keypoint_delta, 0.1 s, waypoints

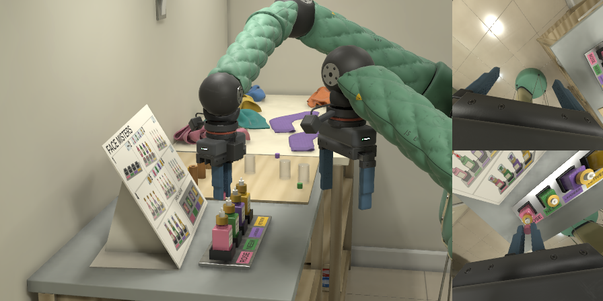R -15 489 1493, 0 100 1, 60 0 80, 14. L 198 407 1234, 0 100 0, -41 0 91, 110. Camera 642, 0 26 97, 100 1 0

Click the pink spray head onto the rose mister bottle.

R499522500509499511492499488 L500500500502500500498500499
